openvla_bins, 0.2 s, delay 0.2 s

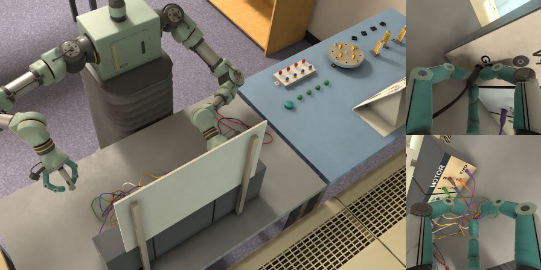R -431 173 1398, 35 84 42, -59 -15 79, 27, tips 0 -21 132, 18 11 133, -18 11 132. L 114 137 1680, 50 86 -6, 31 -24 -92, 24, tips 0 20 132, 18 -10 132, -18 -10 133. Base. Camera 2317, 3 -61 -79

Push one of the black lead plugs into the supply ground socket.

128 128 128 128 128 128 48 128 128 128 128 128 128 128 128 128 128 128 128 128 128 128 28 128 124 128 125 130 128 132 129 128 128 128 128
